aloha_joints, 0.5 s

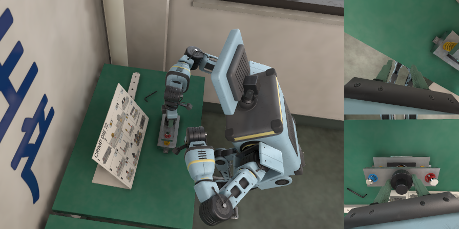R joints 135 10 -85 90 -78 97 -110, 476 15 974, 1 0 -100, -21 98 0, 54. L joints 151 56 -95 133 -65 93 95, 357 222 977, 0 1 -100, 31 -95 -1, 49. Torso joints 326. Base. Camera 446 909 2260, 1 -59 -81, -99 -11 6
[2.638, 0.986, -1.656, 2.329, -1.142, 1.630, 1.656, 0.45, 2.363, 0.177, -1.475, 1.577, -1.353, 1.700, -1.924, 0.49, 0.326, 0.000, 0.000, 0.000]

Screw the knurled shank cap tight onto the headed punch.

[2.636, 0.986, -1.657, 2.329, -1.144, 1.629, 1.656, 0.45, 2.422, 0.182, -1.553, 1.573, -1.289, 1.635, -0.793, 0.42, 0.327, 0.000, 0.000, 0.000]
